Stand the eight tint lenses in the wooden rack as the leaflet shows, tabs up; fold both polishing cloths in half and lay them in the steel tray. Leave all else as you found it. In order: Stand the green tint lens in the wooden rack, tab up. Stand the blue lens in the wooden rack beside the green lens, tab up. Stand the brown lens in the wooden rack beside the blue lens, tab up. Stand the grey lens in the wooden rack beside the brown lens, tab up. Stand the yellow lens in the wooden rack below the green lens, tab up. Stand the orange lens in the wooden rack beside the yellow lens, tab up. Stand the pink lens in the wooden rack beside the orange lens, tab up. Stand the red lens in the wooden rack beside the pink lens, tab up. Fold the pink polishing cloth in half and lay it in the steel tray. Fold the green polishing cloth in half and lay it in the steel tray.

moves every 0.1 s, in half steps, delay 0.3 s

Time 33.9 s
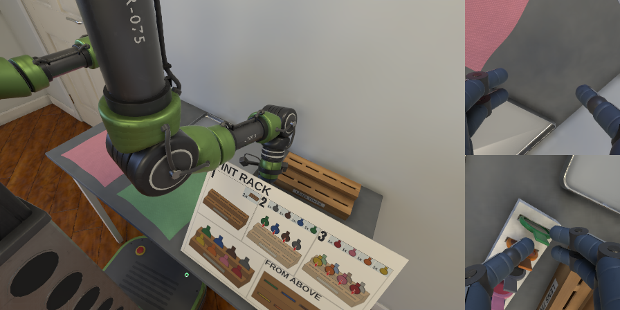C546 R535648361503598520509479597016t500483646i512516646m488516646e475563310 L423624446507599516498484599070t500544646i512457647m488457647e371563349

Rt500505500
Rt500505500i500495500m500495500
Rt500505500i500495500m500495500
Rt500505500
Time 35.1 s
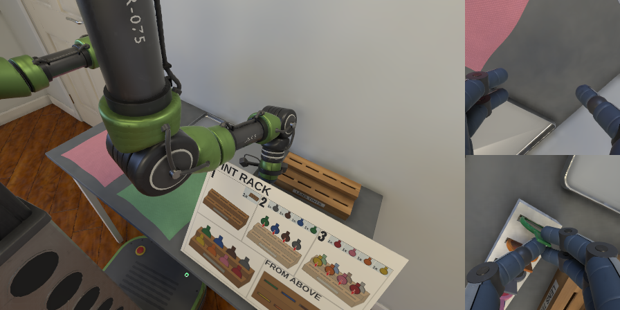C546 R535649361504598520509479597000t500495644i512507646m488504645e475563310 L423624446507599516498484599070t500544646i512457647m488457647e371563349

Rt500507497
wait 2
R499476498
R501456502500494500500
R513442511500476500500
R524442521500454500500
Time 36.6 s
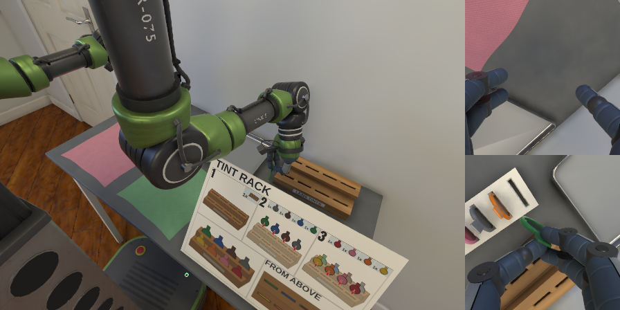C546 R544633370491598520458479588000t500496644i512506646m488504645e480563315 L423624446507599516498484599070t500544646i512457647m488457647e371563349

R546492543500426500500
R545496541500426500500
R545500541502428499500
R546502543502428499500
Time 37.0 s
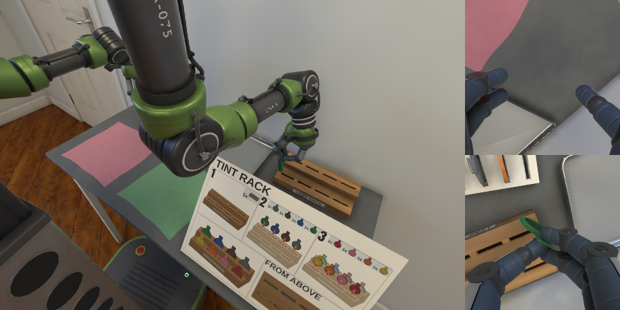C546 R552630377485598514426479563000t500496644i512506646m488504645e486563321 L423624446507599516498484599070t500544646i512457647m488457647e371563348

R550504545502428499500
R552506549502428499500
R546508543499438498500
R538508533499450498500i500491496
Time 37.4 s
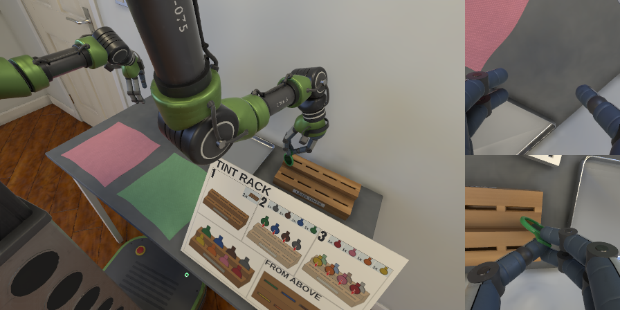C546 R559631384480598507407479529000t500496644i512506646m488504645e493561327 L423624446507599516498484599070t500544646i512457647m488457647e371563348

R524504521500468500500
R511500510502484499500
hold
hold
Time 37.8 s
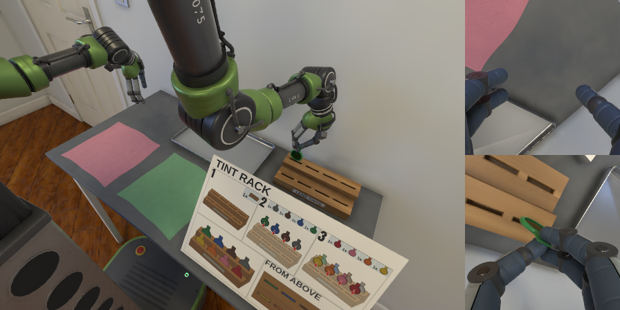C546 R567632390479598499402479496000t500496644i512506646m488504645e499559333 L423624446507599516498484599070t500544646i512457647m488457647e371563348

hold
hold
R496508498503498501500
R495516496503496501500
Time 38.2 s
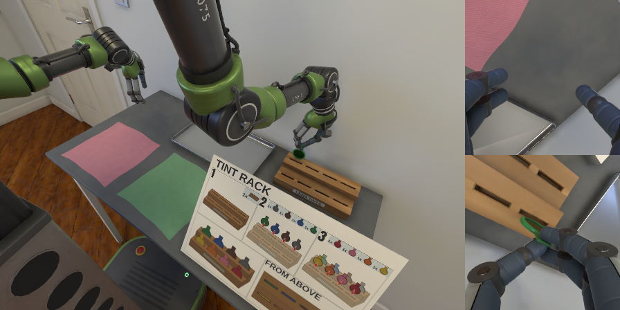C546 R568632391479598499403479492000t500496644i512506646m488504645e499559333 L423624446507599516498484599070t500544646i512457647m488457647e371563348

R495522496503496501500
R496524498
R498526497
R498526497
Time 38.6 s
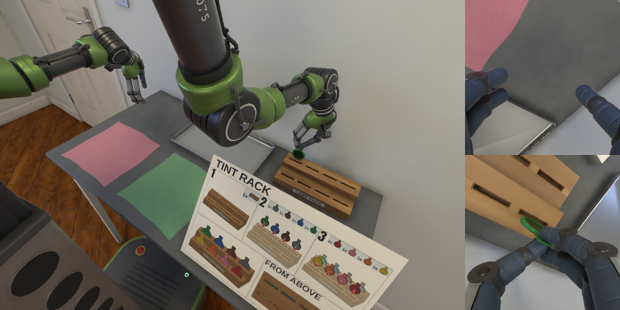C546 R567634391479598500403479490000t500496644i512506646m488504645e499559332 L423624446507599516498484599070t500544646i512457647m488457647e371563348

R499520498
R497514499
R497508499
hold
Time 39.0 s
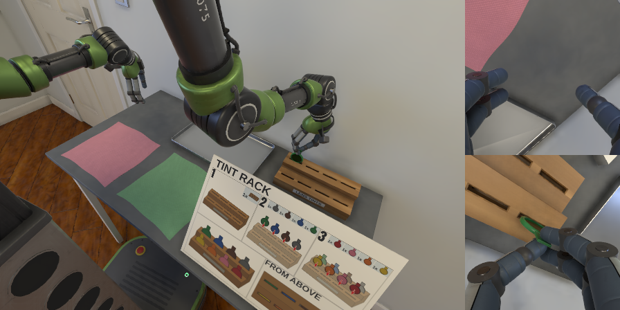C546 R567638391479598500403479489000t500496644i512506646m488504645e500559333 L423624446507599516498484599070t500544646i512457647m488457647e371563348

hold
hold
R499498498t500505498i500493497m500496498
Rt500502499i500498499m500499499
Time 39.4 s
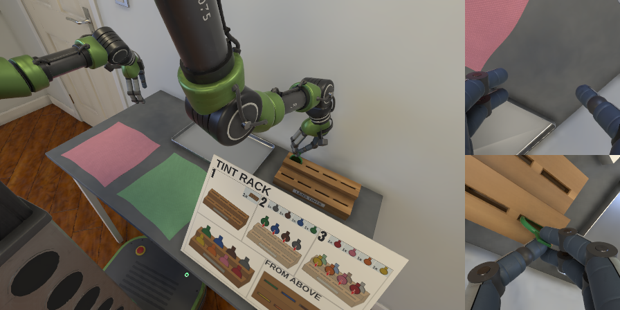C546 R567640391479598500403479489000t500496644i512506646m488504645e500559333 L423624446507599516498484599070t500544646i512457647m488457647e371563348

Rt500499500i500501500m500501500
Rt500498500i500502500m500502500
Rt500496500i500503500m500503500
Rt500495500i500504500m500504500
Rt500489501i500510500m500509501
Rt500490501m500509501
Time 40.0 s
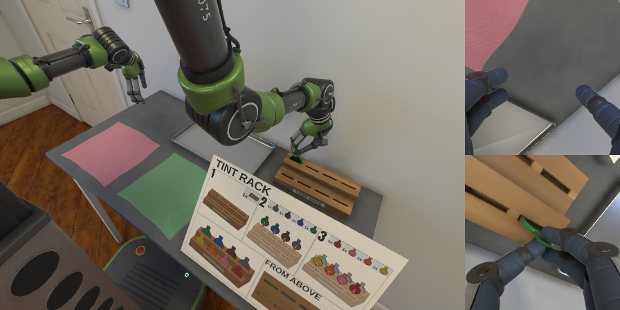C546 R567640391479598500403479489000t500494644i512508646m488506645e500559333 L423624446507599516498484599070t500544646i512457647m488457647e371563348

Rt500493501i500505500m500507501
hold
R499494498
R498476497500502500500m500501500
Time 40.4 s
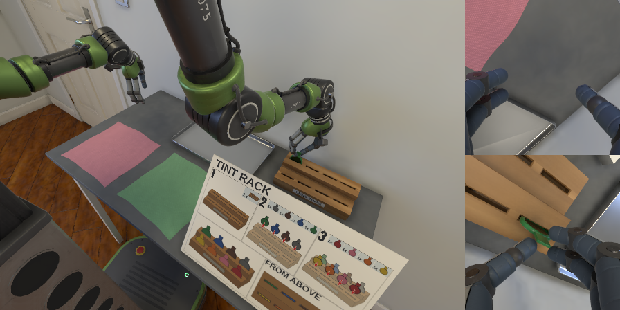C546 R567640391479598500403479489015t500483645i512517646m488514646e500559333 L423624446507599516498484599070t500544646i512457647m488457647e371563348

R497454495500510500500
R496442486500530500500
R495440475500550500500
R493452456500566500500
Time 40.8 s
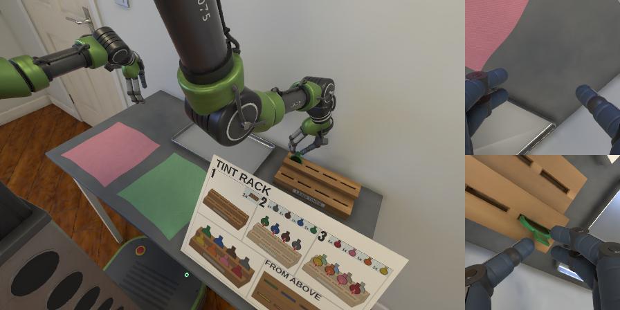C546 R567637391479598500403479491016t500483645i512516646m488516646e499559332 L423624446507599516498484599070t500544646i512457647m488457647e371563348

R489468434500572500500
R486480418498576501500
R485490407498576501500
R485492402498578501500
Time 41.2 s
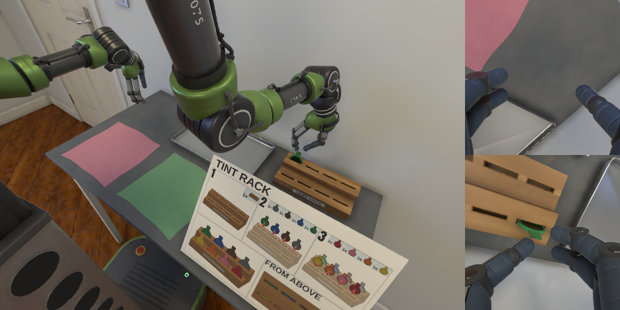C546 R566629385480598507405479521016t500483645i512516646m488516646e496561328 L423624446507599516498484599070t500544646i512457647m488457647e371563348

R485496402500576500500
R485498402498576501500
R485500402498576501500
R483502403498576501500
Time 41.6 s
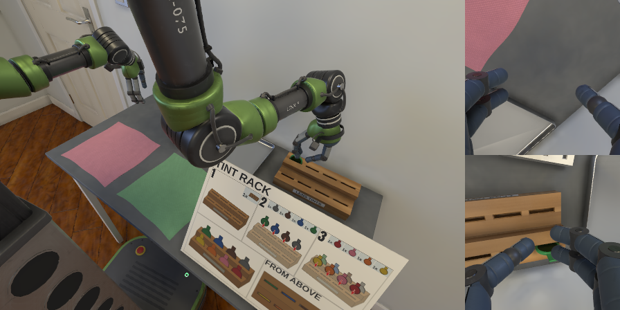C546 R564627370484598515422478559016t500483645i512516646m488516646e490562322 L423624446507599516498484599070t500544646i512457647m488457647e371563348

R484504405498576501500
R482508406498576501500
R484514410498576501500
R485538419497574499500
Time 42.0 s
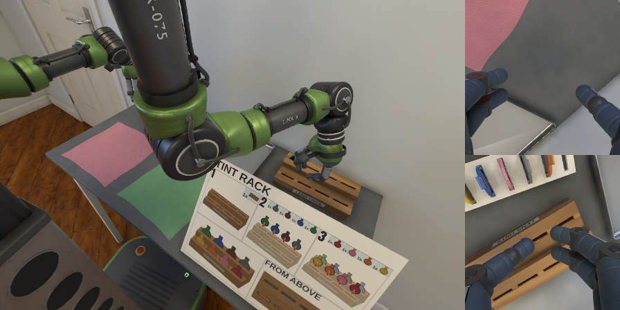C546 R562628355491598520454478586016t500483645i512516646m488516646e484563316 L423624446507599516498484599070t500544646i512457647m488457647e371563348

R487560431497568499500
R490570451498554501500
R492566467500538500500
R496544481500522500500
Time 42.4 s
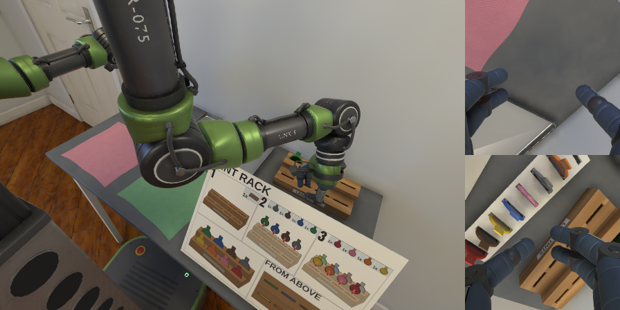C546 R560633342500598521493479597016t500483645i512516646m488516646e480563314 L423624446507599516498484599070t500544646i512457647m488457647e371563349

hold
hold
hold
hold
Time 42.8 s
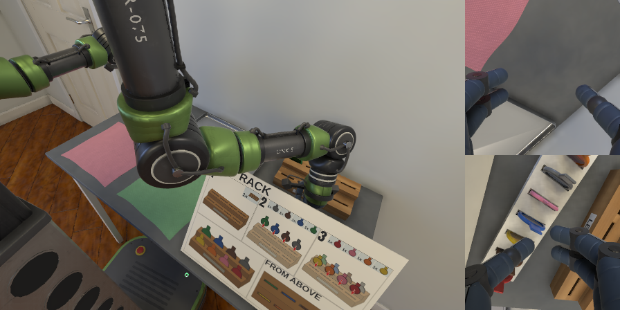C546 R559642338503598521509479597016t500483645i512516646m488516646e480563314 L423624446507599516498484599070t500544646i512457647m488457647e371563349

hold
R499514498
R499528498
R498538497
R496536498
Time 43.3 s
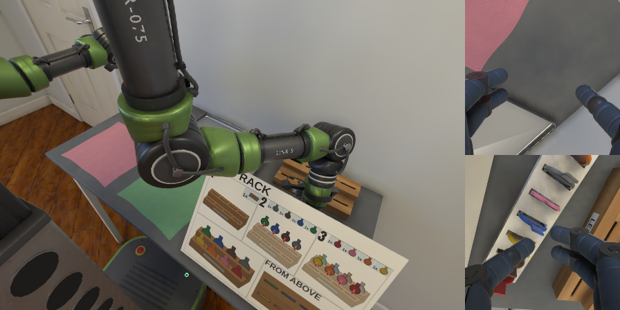C546 R559642338503598521510479597016t500483645i512516646m488516646e481563314 L423624446507599516498484599070t500544646i512457647m488457647e371563349

R496526498
hold
hold
Rt500504500i500497500m500497500
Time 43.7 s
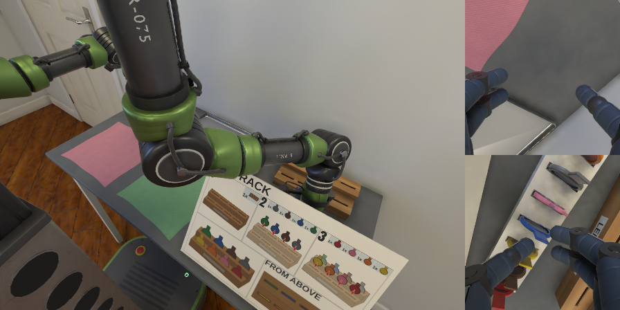C546 R559648338503598521509479597016t500483645i512516646m488516646e482563315 L423624446507599516498484599070t500544646i512457647m488457647e371563349

Rt500505500i500496500m500496500
Rt500505500
Rt500505500i500496500m500496500
Rt500505500i500496500m500496500
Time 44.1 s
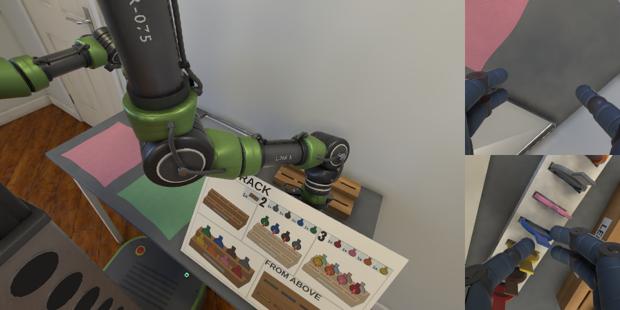C546 R559649338503598521510479597011t500486645i512515646m488514646e482563315 L423624446507599516498484599070t500544646i512457647m488457647e371563348

Rt500505500i500496500m500496500
Rt500505500i500496500m500496500
Ri500496500m500496500
Ri500496500m500496500
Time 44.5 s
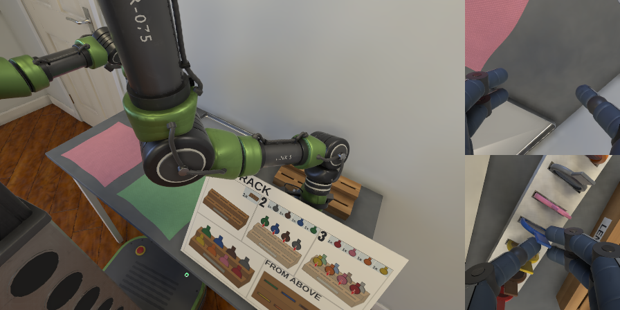C546 R559649338503598521510479597001t500491646i512510646m488510646e482563315 L423624446507599516498484599070t500544646i512457647m488457647e371563349

Rt500502499i500499500m500499500
Rt500506497i500496498m500497498
Rt500510495i500494497m500495497
Ri500493496
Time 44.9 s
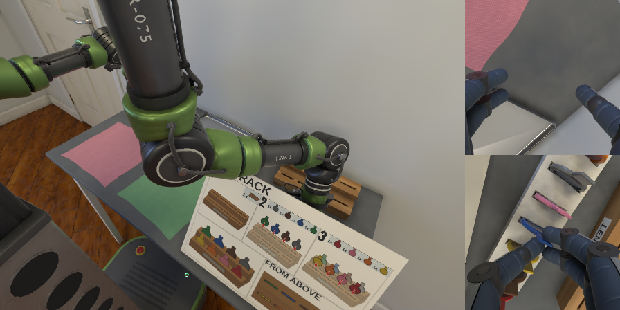C546 R559649338503598521510479597000t500494646i512508647m488506646e482563315 L423624446507599516498484599070t500544646i512457647m488457647e371563349

Rt500509496i500492497m500495498
Ri500492496
R499486498t500507497
R500466500
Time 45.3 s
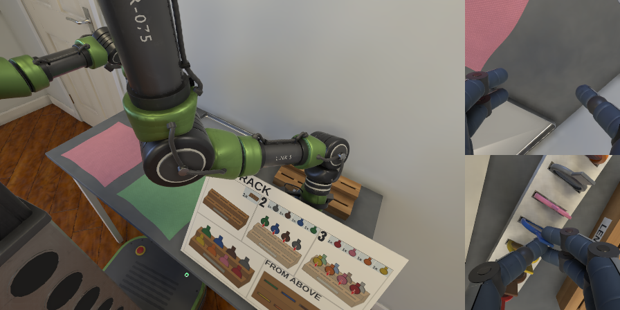C546 R559649338503598521509479597000t500497644i512508646m488505645e482563315 L423624446507599516498484599070t500544646i512457647m488457647e371563349

R503450510500486500500
R511444526500466500500
R517446541500446500500
R524450549500434500500
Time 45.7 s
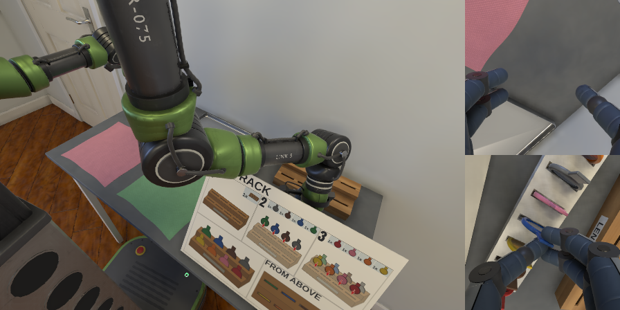C546 R560645338503598521508479597000t500497644i512507646m488504645e481563314 L423624446507599516498484599070t500544646i512457647m488457647e371563349

R527454554500428500500
R530460559500426500500
R529466562500426500500
R530472566500426500500
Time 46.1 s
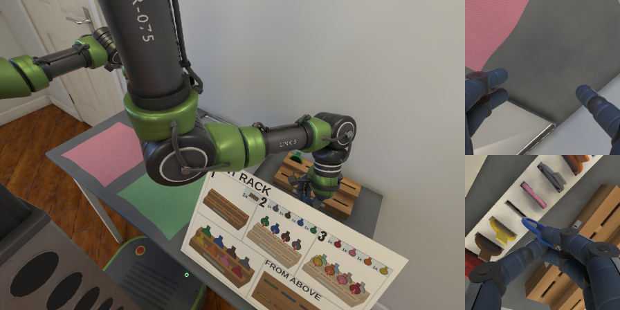C546 R563637345496598521476479595000t500497644i512507646m488504645e483563316 L423624446507599516498484599070t500544646i512457647m488457647e371563349

R531478568500426500500
R530482566500426500500
R530488563502426499500
R529492562502426499500
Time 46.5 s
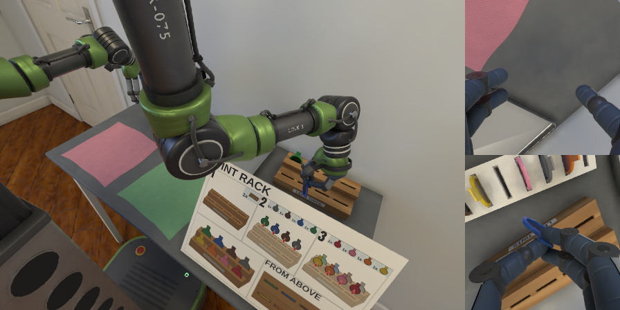C546 R568632356488598517440479577000t500497644i512507646m488504645e489563319 L423624446507599516498484599070t500544646i512457647m488457647e371563348

R528498560502426499500
R529500562502426499500
R530504566502426499500
R531508572500428500500
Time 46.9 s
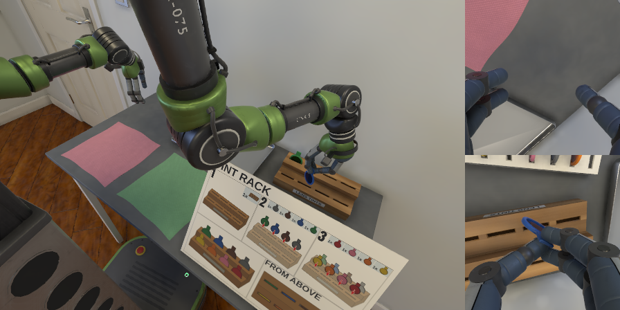C546 R573631366482598511414479547000t500497644i512507646m488504645e495561323 L423624446507599516498484599070t500544646i512457647m488457647e371563348

R532508570500434500500
R527508563500444500500
R519504544502460499500
R510502524502476499500
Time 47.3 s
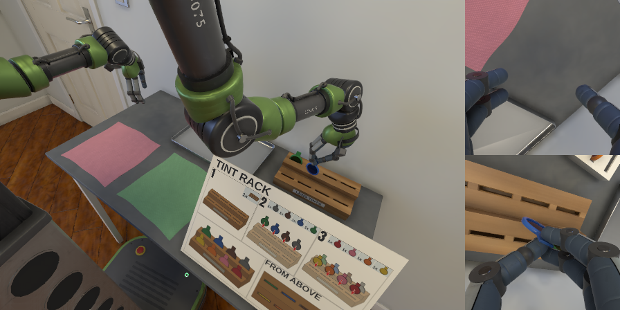C546 R578632378478598501403478505000t500497644i512507646m488504645e502559329 L423624446507599516498484599070t500544646i512457647m488457647e371563348

hold
hold
hold
hold
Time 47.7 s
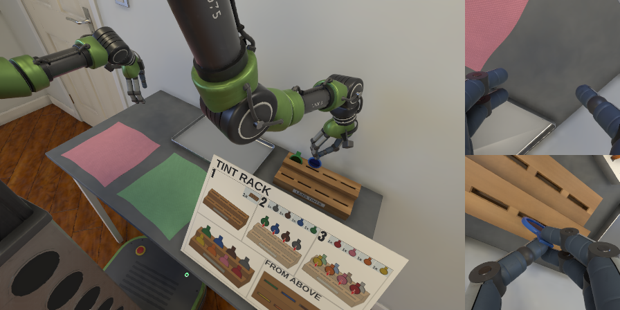C546 R580633383478598499403478491000t500497644i512507646m488504645e506557333 L423624446507599516498484599070t500544646i512457647m488457647e371563348

R499502498502500499500
R501506497503500498500
R501514497i500491496
R501520497
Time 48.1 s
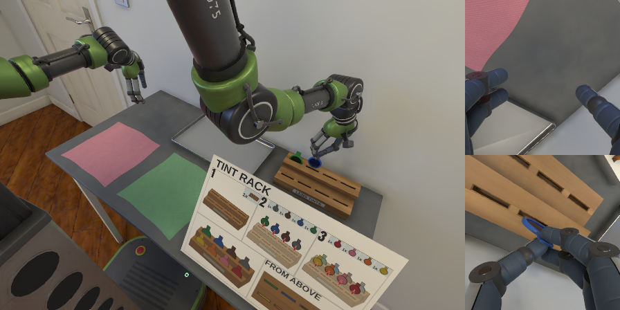C546 R580633383479598499403479491000t500497644i512507646m488504645e506557333 L423624446507599516498484599070t500544646i512457647m488457647e371563348

R499524498
R499526498
R499522498
R497514499
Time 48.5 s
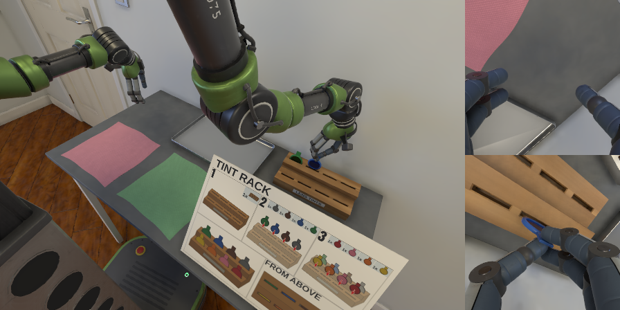C546 R581636383479598500403479491000t500497644i512507646m488504645e506557333 L423624446507599516498484599070t500544646i512457647m488457647e371563348

R497508499
hold
hold
hold
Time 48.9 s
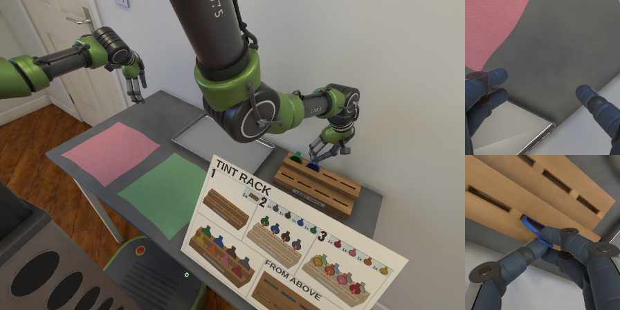C546 R581639383479598500403479491000t500497644i512507646m488504645e507557333 L423624446507599516498484599070t500544646i512457647m488457647e371563348

hold
Rt500503499i500495498m500498499
Rt500499500i500499500m500499500
Rt500499500i500502500m500502500
Rt500497500i500503500m500503500
Rt500497500i500504500m500504500
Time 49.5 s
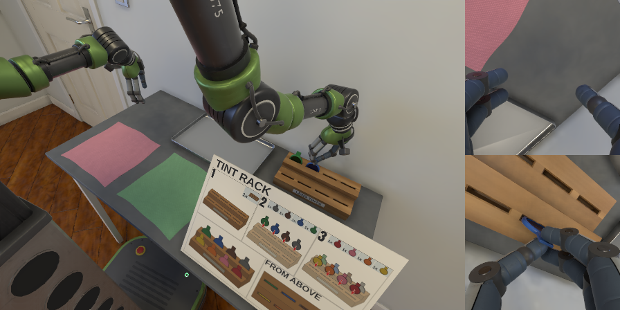C546 R581640383479598500403479491000t500496645i512508646m488505645e507557333 L423624446507599516498484599070t500544646i512457647m488457647e371563348

Rt500489500i500509500m500509500
Rt500488500i500509500m500508501
Rt500491500i500505500m500507501
Ri500501500
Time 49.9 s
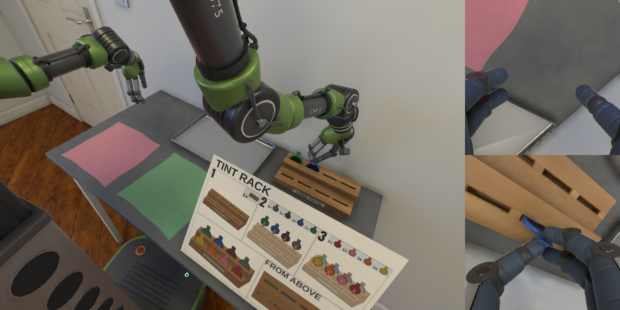C546 R581640383479598500403479491000t500493645i512511646m488508645e507557333 L423624446507599516498484599070t500544646i512457647m488457647e371563348

Rt500499501
R498486497500502500500
R498464497500504500500
R497448490500518500500
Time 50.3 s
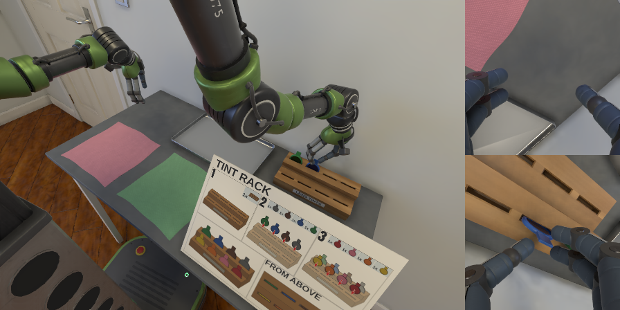C546 R581640383479598500403479491016t500483645i512517646m488515646e507557333 L423624446507599516498484599070t500544646i512457647m488457647e371563348

R496446481500540500500
R492454463500558500500
R490468443500570500500
R487480422500574500500
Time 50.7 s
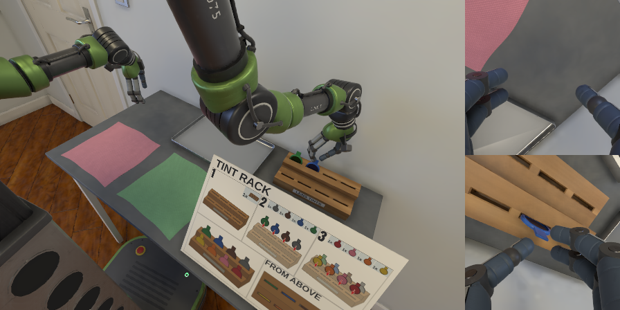C546 R581634381479598502402479499016t500483646i512516646m488515646e505558332 L423624446507599516498484599070t500544646i512457647m488457647e371563348

R486488409498576501500
R484492401498574501500
R481496397498574501500
R480496396500574500500
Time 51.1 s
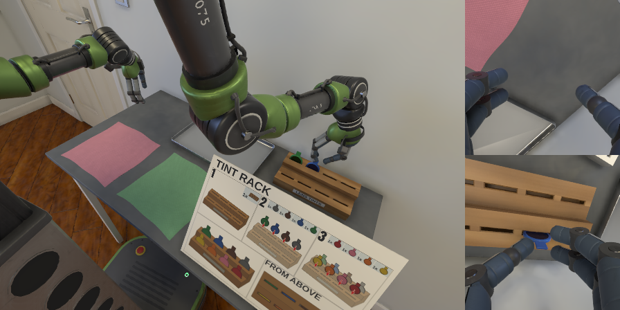C546 R579629371482598510409479537016t500483646i512516646m488515646e500560327 L423624446507599516498484599070t500544646i512457647m488457647e371563348

R481498397500576500500
R480500398498576501500
R481502400498576501500
R482504402498574501500
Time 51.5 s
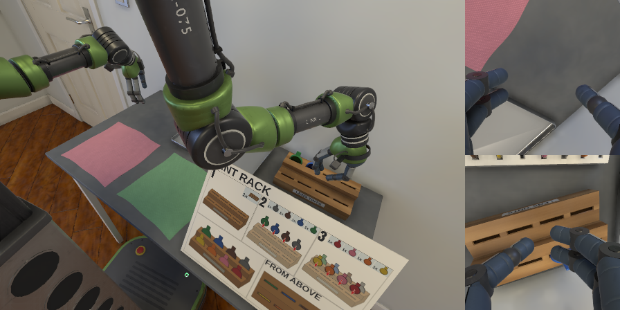C546 R576629353488598518436479574016t500483646i512516646m488515646e494562321 L423624446507599516498484599070t500544646i512457647m488457647e371563348

R480508403498574501500
R483522408498574501500
R484544417498572501500
R487560434498562501500
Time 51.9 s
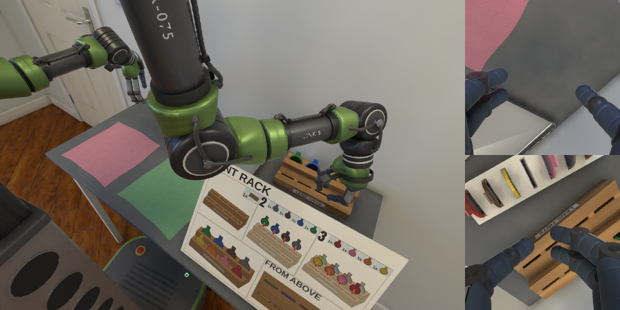C546 R574630339495598521467479592016t500483646i512516646m488515646e490563317 L423624446507599516498484599070t500544646i512457647m488457647e371563348

R490562455500548500500
R493550472500532500500
R496530486
hold
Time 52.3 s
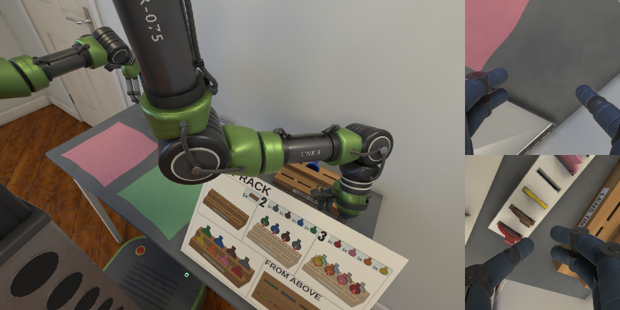C546 R572638328502598521502479598016t500483646i512516646m488515646e489563315 L423624446507599516498484599070t500544646i512457647m488457647e371563349

hold
hold
hold
R496512498
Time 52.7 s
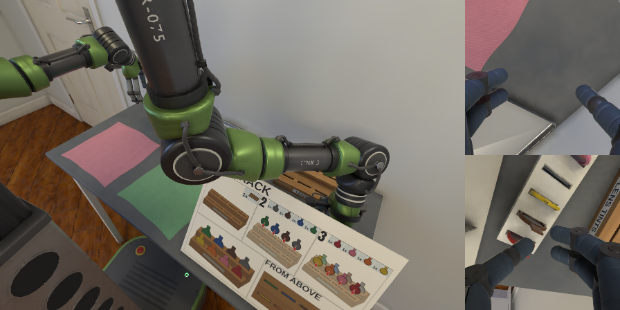C546 R572642326503598521510479597016t500483646i512516646m488515646e489563315 L423624446507599516498484599070t500544646i512457647m488457647e371563349

R496526498
R496536498
R496536498
R499526498
hold
